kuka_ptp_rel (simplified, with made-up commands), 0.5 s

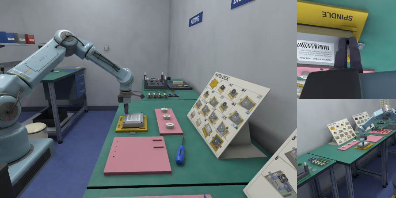R joints 17 54 -50 97 33 63 145, 423 -402 870, 0 1 -100, 93 36 0, 5. Torso joints 506. Base. Camera -508 -496 1219, 96 -3 -29, -3 -100 0

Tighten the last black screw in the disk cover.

PTP_REL {A1 3.16, A2 -2.98, A3 5.29, A4 0.29, A5 -3.68, A6 -4.33, A7 -16.54}
GRIP(16.0)
